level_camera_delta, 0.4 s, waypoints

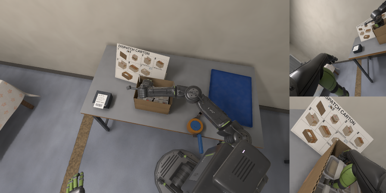R 1 1041 564, 2 100 9, 23 -9 97, 69, tips 15 6 124, 21 90 125, 4 90 125, -12 91 121, -28 87 109. L -288 855 -60, -16 91 38, 36 42 -84, 96, tips 15 13 123, 21 -105 124, 4 -106 125, -13 -107 122, -28 -104 102. Base. Camera 1977, 0 90 43, 100 0 0

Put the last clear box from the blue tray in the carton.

R501530501500500500486t500504500i500498500m500499500r500499500l500500500 L500500501t500500500i500500500m500500500r500500500l500500500 B500500500
